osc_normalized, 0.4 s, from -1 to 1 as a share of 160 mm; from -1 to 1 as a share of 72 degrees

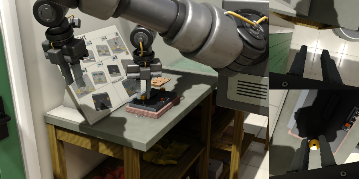R 427 71 68, 10 -10 -99, -74 -68 0, 19. L 473 330 186, 2 -26 -97, -100 -5 0, 27. Base. Camera -169 944 486, 55 -76 -35, -82 -58 -3

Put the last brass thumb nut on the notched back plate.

[0.002, -0.007, -0.051, 0.000, 0.000, -0.007, 0.74, 0.000, 0.000, 0.000, 0.000, 0.000, 0.000, 0.51, 0.000, 0.000, 0.000]
